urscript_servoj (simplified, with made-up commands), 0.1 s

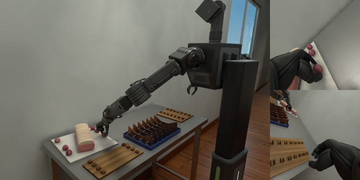R joints -10 81 -18 100 132 -29 -74, 437 -369 191, 18 19 -97, 68 68 26, 15, tips 13 26 105, 18 54 105, 4 53 105, -11 54 102, -24 55 91. L joints 10 61 -40 76 42 -25 34, 465 474 34, 0 0 -100, -99 -17 0, 17, tips 13 -19 105, 13 -59 105, 5 -37 60, -8 -34 54, -18 -33 49. Torso joints 921. Base. Camera -502 958 572, 78 -59 -23, -60 -80 2
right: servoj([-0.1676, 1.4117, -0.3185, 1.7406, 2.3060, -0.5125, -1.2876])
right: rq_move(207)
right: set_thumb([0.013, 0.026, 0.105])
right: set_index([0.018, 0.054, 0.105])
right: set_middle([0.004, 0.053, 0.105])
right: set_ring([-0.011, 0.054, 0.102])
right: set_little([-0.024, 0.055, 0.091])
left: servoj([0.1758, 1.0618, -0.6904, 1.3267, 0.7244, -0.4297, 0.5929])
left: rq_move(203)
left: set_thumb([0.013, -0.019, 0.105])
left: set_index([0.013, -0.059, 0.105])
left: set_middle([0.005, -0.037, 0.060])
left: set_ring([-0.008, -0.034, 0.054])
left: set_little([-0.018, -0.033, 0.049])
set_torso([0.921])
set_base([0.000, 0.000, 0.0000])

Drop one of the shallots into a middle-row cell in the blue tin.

right: servoj([-0.1696, 1.4123, -0.3172, 1.7409, 2.3080, -0.5120, -1.2894])
right: set_thumb([0.013, 0.025, 0.105])
left: servoj([0.1587, 1.1156, -0.6664, 1.4079, 0.7270, -0.4708, 0.6285])
left: rq_move(251)
left: set_thumb([0.013, -0.028, 0.103])
left: set_index([0.014, -0.050, 0.104])
left: set_middle([0.005, -0.037, 0.057])
left: set_ring([-0.008, -0.034, 0.053])
left: set_little([-0.018, -0.033, 0.047])
set_base([0.000, 0.000, -0.0001])
